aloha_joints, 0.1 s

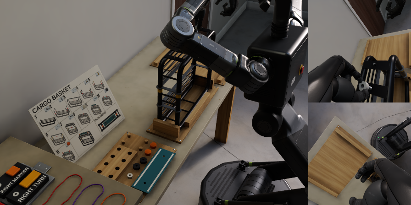R joints 137 72 -103 114 -76 97 37, 431 -348 392, 79 8 -61, -61 -6 -79, 41, tips 15 19 124, 24 75 125, 6 75 125, -10 40 66, -21 39 60. L joints 127 26 -87 107 99 -68 43, 402 -34 424, 0 0 -100, -71 70 0, 8, tips 16 -29 125, 16 -60 126, 6 -45 62, -10 -43 56, -22 -42 51. Torso joints 242. Base. Camera -310 1408 1180, 44 -67 -60, -83 -55 0
[2.218, 0.450, -1.519, 1.872, 1.722, -1.194, 0.749, 0.09, 0.016, -0.029, 0.125, 0.016, -0.060, 0.126, 0.006, -0.045, 0.062, -0.010, -0.043, 0.056, -0.022, -0.042, 0.051, 2.394, 1.254, -1.793, 1.998, -1.325, 1.701, 0.652, 0.43, 0.015, 0.019, 0.124, 0.024, 0.075, 0.125, 0.006, 0.075, 0.125, -0.010, 0.040, 0.066, -0.021, 0.039, 0.060, 0.242, 0.000, 0.000, 0.000]

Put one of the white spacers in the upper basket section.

[2.219, 0.445, -1.524, 1.872, 1.717, -1.197, 0.755, 0.00, 0.017, -0.040, 0.122, 0.018, -0.049, 0.122, 0.006, -0.045, 0.062, -0.011, -0.044, 0.055, -0.022, -0.042, 0.050, 2.394, 1.255, -1.793, 1.998, -1.325, 1.701, 0.651, 0.44, 0.015, 0.018, 0.125, 0.024, 0.075, 0.126, 0.006, 0.076, 0.125, -0.010, 0.041, 0.066, -0.021, 0.039, 0.060, 0.242, 0.000, 0.000, 0.000]
